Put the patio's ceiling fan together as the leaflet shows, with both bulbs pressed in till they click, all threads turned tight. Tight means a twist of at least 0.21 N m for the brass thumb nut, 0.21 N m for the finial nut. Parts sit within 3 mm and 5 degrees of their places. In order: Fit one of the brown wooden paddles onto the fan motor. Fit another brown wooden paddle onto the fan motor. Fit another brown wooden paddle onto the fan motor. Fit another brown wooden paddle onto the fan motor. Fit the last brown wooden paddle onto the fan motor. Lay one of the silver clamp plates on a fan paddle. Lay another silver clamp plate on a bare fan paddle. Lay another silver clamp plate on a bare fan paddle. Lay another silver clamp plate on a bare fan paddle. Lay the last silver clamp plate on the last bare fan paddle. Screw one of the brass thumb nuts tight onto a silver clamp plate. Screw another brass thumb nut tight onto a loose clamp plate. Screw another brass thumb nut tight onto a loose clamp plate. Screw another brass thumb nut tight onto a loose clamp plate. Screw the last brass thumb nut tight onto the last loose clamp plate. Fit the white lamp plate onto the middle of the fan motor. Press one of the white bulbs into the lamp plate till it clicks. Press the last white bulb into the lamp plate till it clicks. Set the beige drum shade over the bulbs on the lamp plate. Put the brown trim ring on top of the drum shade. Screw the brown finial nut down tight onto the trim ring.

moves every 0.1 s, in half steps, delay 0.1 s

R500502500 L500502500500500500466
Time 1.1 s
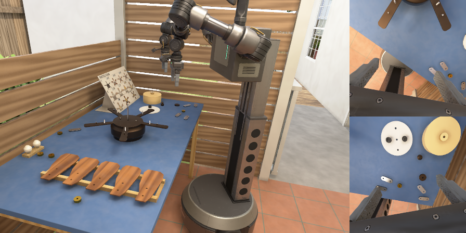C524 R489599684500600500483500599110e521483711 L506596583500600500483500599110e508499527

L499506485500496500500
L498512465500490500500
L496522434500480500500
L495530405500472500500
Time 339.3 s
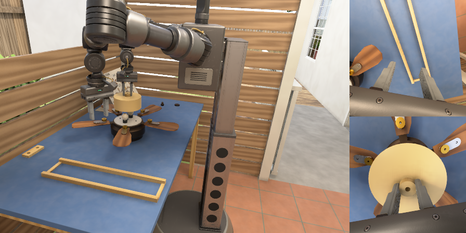C524 R440614564500600500401500488029e440519619 L430601460500600500428500431048e454511409

R500544500
R500526500
R500516500
R500516500
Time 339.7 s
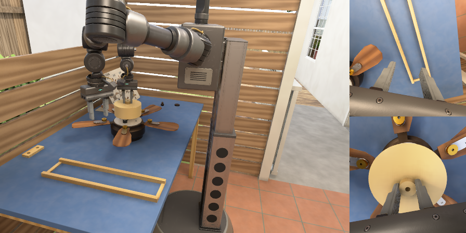C524 R440623564500600500401500488029e439526618 L429601460500600500428500431048e454511409

hold
hold
hold
hold
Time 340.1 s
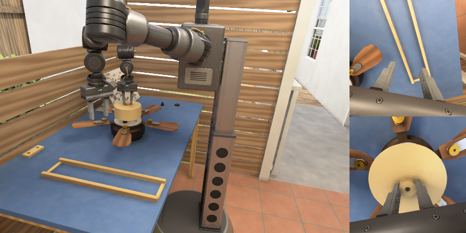C524 R440625564500600500401500488029e439528618 L429601460500600500428500431048e454511409

hold
hold
R501512502
R501520502
R500528500
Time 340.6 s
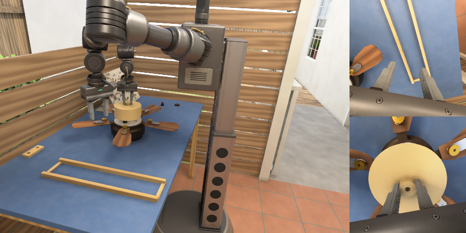C524 R440625564500600500401500488029e439528618 L430601460500600500428500431048e454511409

R500526500
R502526499
R502524499
R500516500
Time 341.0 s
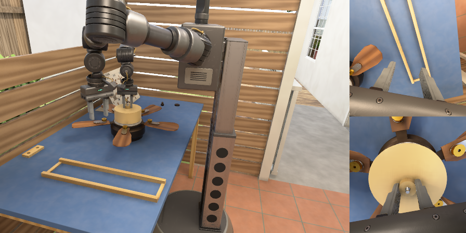C524 R440630564500600500401500488029e439532617 L430601460500600500428500431048e454511409

hold
hold
hold
R500506500500500500519
hold
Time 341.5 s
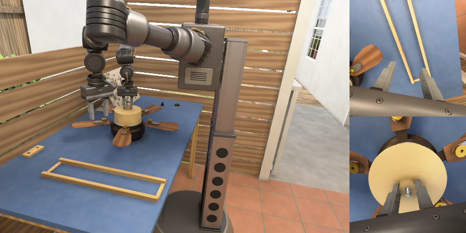C524 R440632564500600500401500488029e439533617 L430601460500600500428500431048e454511409

hold
hold
hold
hold
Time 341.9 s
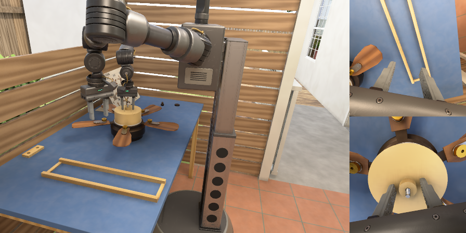C524 R440633564500600500401500488048e439534617 L430601460500600500428500431048e454511409

R501496502
R501476502
R502454506500500500520
R517452530e507454533
R536466562e514462561
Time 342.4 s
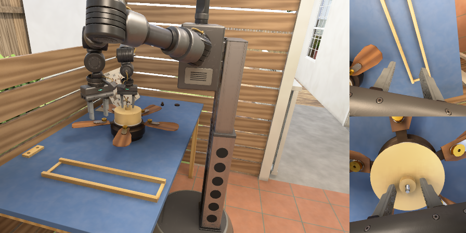C524 R440628565500600500401500488048e439531618 L429601460500600500428500431048e454511409

R554496596e522488590
R562520612e530512606
R565534621e539524613
R565538621e548528615
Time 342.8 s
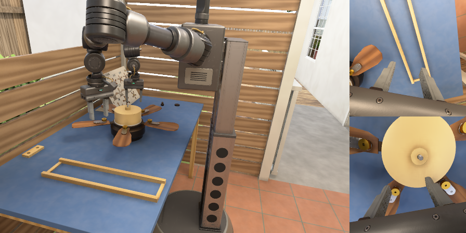C524 R449625580500600500401500488068e443527633 L430601460500600500428500431048e454511409

R566536619e557530618
R568536618e571530620
R569536620
R568536623500502500500
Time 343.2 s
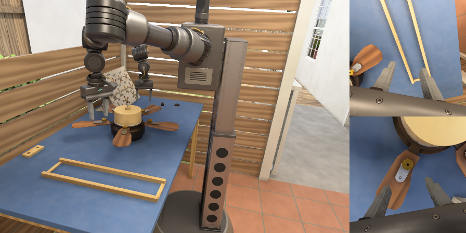C524 R461632603500600500401500488068e454533655 L429601460500600500428500431048e454511409

R565536621e631538628
R567536621e649534620
R567536621e664526607
R567534621
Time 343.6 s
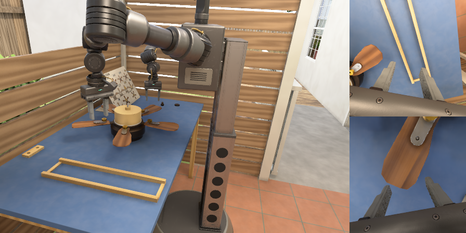C524 R475639629500600500401500488068e486541685 L429601460500600500428500431048e454511409

R566536617
R567536621
R567536621
R566534619
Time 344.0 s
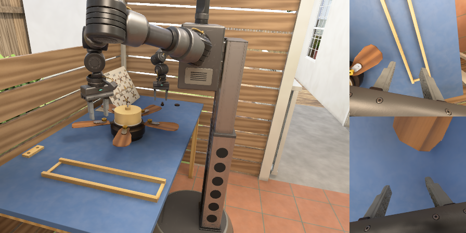C524 R486645649500600500401500489068e510542695 L430601460500600500428500431048e454511409

R564534620
R564534620
R564534620
R566536619
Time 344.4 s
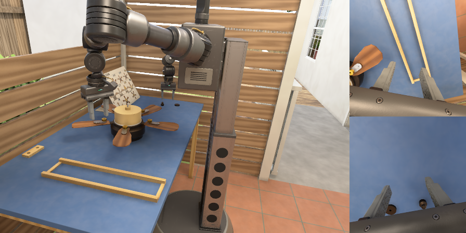C524 R499651672500600500401500489068e536539698 L430601460500600500428500431048e454511409

R566536619
R563536616
R555540604
R545548582502502499500
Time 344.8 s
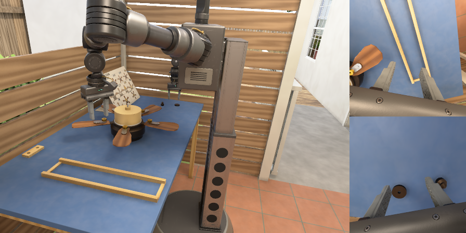C524 R512658695500600499401500489068e546537697 L430601460500600500428500431048e454511409

R527554548
R512552521
R501536504
hold
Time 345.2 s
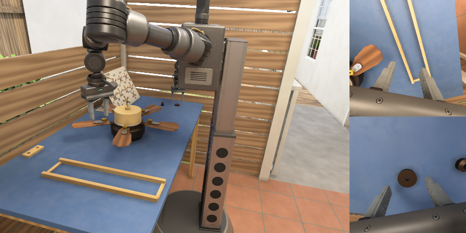C524 R518667706500600500401500489068e540540697 L430601460500600500428500431048e454511409

hold
hold
hold
R499512498
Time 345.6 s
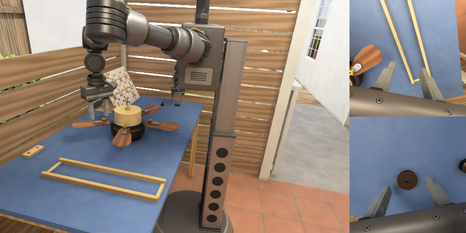C524 R518669706500600500401500489068e538541697 L430601460500600500428500431048e454511409

R501522496
R501528496
R501526497500500500462
hold
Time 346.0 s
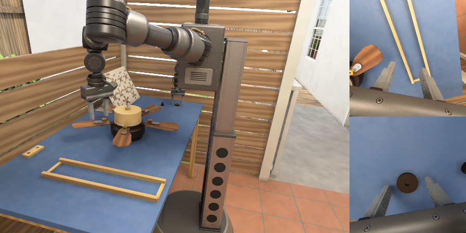C524 R518673706500600500401500489068e534544697 L430601460500600500428500431048e454511409

hold
R500502500
hold
hold
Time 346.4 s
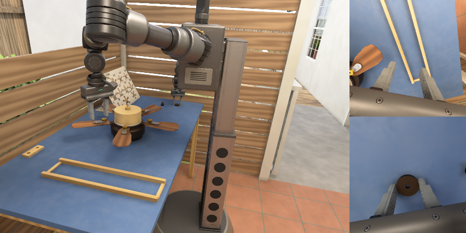C524 R518674705500600500401500489040e534544697 L430601460500600500428500431048e454511409

R500498500
R500480500
R496456495
R484440472
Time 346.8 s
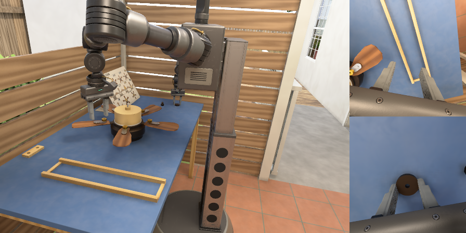C524 R518673706500600500401500489040e535543697 L429601460500600500428500431048e454511409

R468436445
R452446415
R440456398
R433464390
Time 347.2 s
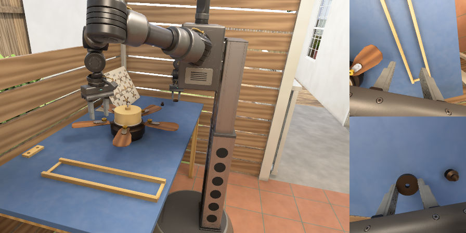C524 R513661697500600501401500490040e544537697 L430601460500600500428500431048e454511409

R432464388
R434464389
R436464387
R434464387
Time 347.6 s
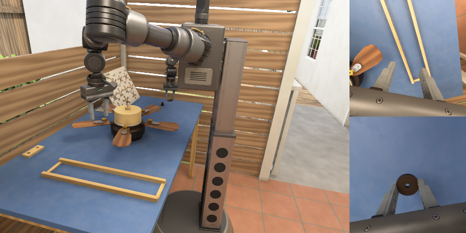C524 R500653676500600501401500489040e537539697 L430601460500600500428500431048e454511409

R434464387
R434464387
R434464387
R434464389
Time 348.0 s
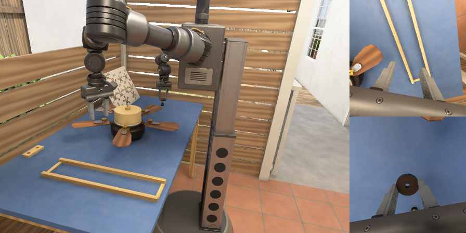C524 R488646654500600500401500489040e518544696 L430601460500600500428500431048e454511409

R434464389
R434462387500502500500e343498431
R436464387e337472414
R434464389e346456403
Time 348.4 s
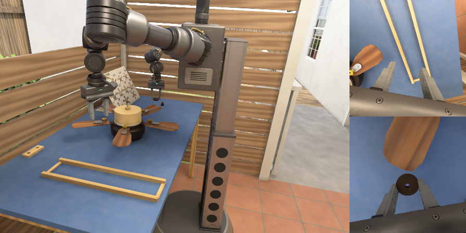C524 R475639633500600500401500489040e490547686 L430601460500600500428500431048e454511409

R434462387e360448394
R434462387e377442388
R436462389e396446383
R436464389e414454386
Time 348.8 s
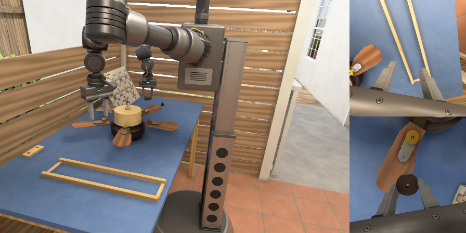C524 R463631611500600500401500490040e462538666 L429601460500600500428500431048e454511409

R436464387e430462395
R438464394498500501500e446466398
R443468403e458470409
R455476425
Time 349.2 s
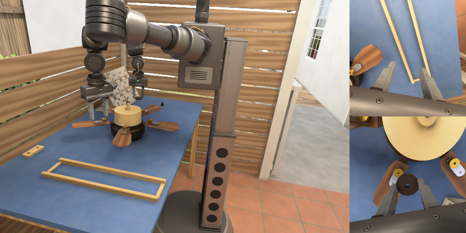C524 R450624590500600500400500490040e448530645 L430601460500600500428500431048e454511409

R468482445
R484492472
hold
hold
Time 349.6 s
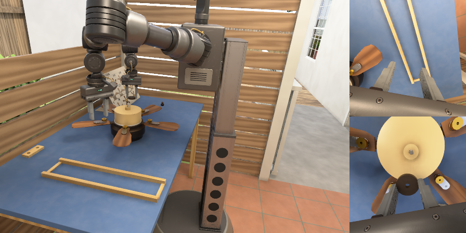C524 R444620578500600500400500490040e443527634 L430601460500600500428500431048e454511409

hold
hold
R496502482
R492504465
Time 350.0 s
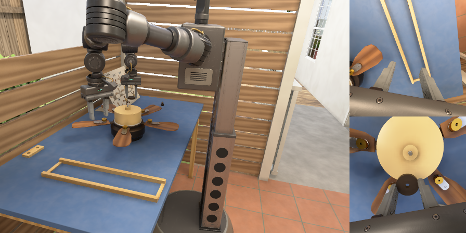C524 R443620578500600500400500490040e443527634 L430601460500600500428500431048e454511409

R487506443e483484438
R485508438e484478427
R486510448e487484439
R491514463
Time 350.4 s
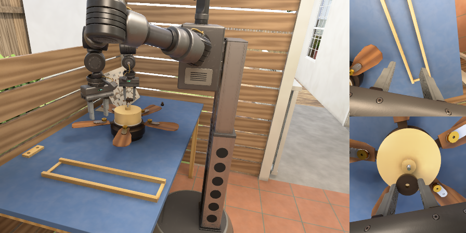C524 R441621568500600500400500490040e440524621 L430601460500600500428500431048e454511409

R497518484
R499520496
R499518503
R500518500
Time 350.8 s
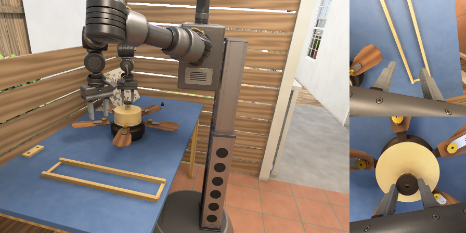C524 R440623565500600500400500490040e440526619 L430601460500600500428500431048e454511409

R500512500
hold
hold
R501502502
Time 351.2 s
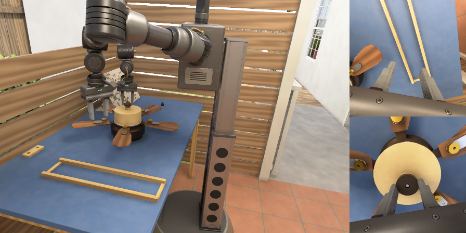C524 R440625565500600500400500490040e439528618 L430601460500600500428500431048e454511409

hold
R500508500
R500518500
R500522500
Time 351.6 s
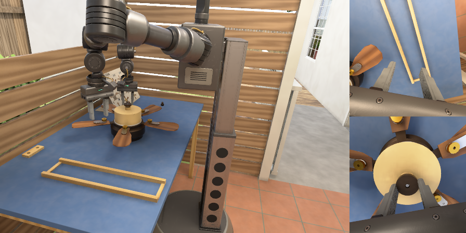C524 R440626565500600500400500490040e439528619 L430601460500600500428500431048e454511409

hold
R500506500
hold
hold
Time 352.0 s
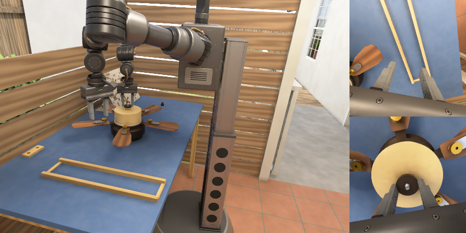C524 R440628565500600500400500490040e439530618 L430601460500600500428500431048e454511409

R500504500500502500518
hold
hold
hold
hold
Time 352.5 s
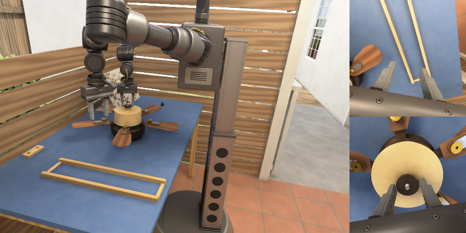C524 R440628565500600500400500491054e439530618 L430601460500600500428500431048e454511409

hold
R503488501
R503466501
R507456521500500500494
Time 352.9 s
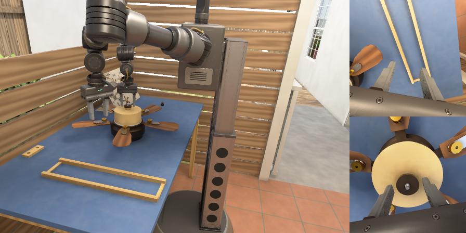C524 R440627565500600500400500491058e439530618 L430601460500600500428500431048e454511409

R518468553
R531492589
R538516612e531504602
R542532623e540512615
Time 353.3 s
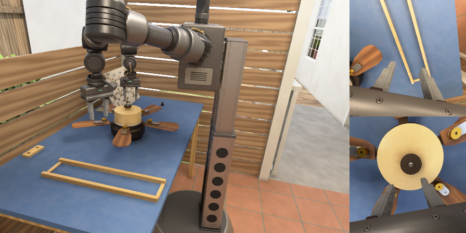C524 R444622576500600500400500491052e442525628 L430601460500600500428500431048e454511409

R544540627
R545540624
R544540622
R544538622
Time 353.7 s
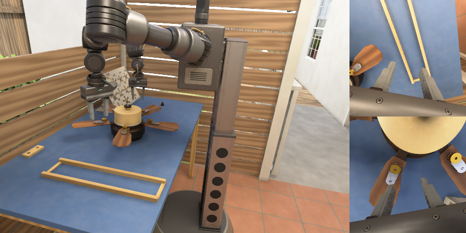C524 R452628600500600500400500491052e451529650 L429601460500600500428500431048e454511409

R542538623e592522612
R544538622e602518605
R542538623e616524604
R544538622e631534597
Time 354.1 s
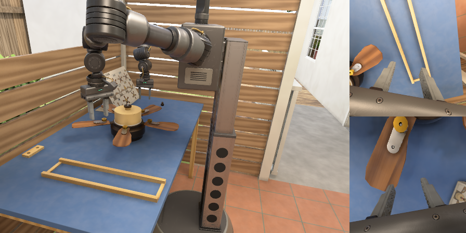C524 R460635623500600500400500491052e468534672 L430601460500600500428500431048e454511409

R545538624e635528585
R545538624e632516571
R543538625e624508554
R542538623
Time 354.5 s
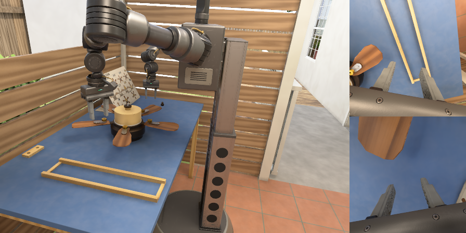C524 R468642647500600500400500491052e492539688 L430601460500600500428500431048e454511409

R542538623
R544538622500502500500
R543538625
R542538623
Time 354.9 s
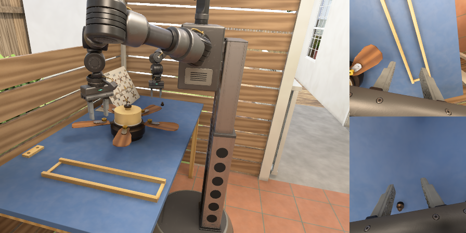C524 R477649670500600500400500492052e514540696 L430601460500600500428500431048e454511409

R542538623
R540538615
R536542606
R527546579
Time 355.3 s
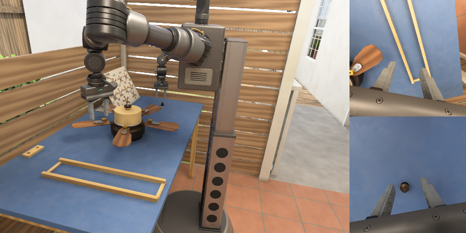C524 R485657696500600499400500492052e526541697 L430601460500600500428500431048e454511409

R515548544
R505540515
R501524502
hold
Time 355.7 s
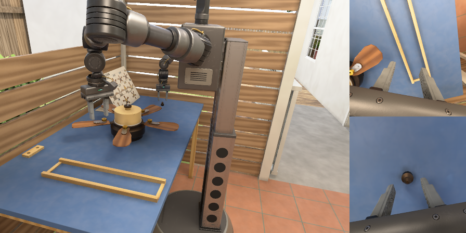C524 R487664701500600499400500492052e523544697 L430601460500600500428500431048e454511409

hold
hold
R502502499500476500500
R502506499500456500500
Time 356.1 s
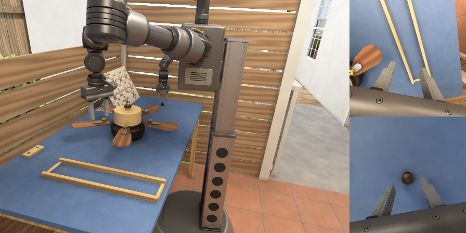C524 R487665701500600500400500491052e523544697 L430601460500600500428500431048e454511409

R502522499500456500500
R499538498500472500500
R500548500500488500500e478532493
R499544498500496500463e485532493
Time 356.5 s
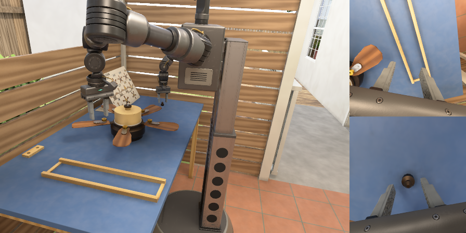C524 R487670701500600500406500467052e519548696 L430601460500600500428500431048e454511409

R502530499
hold
hold
hold
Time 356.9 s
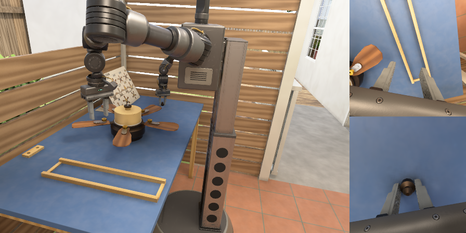C524 R488674701500600500406500466027e518550695 L430601460500600500428500431048e454511409

hold
R501498502
R501478502
R499452496500496500500
R493430479500480500500
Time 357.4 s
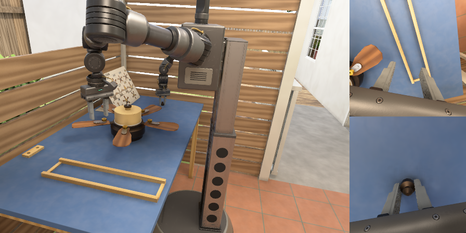C524 R488673701500600500406500467027e519550695 L430601460500600500428500431048e454511409

R485420456500458500500
R473420427500430500500
R463426405500408500500
R456430390500394500500
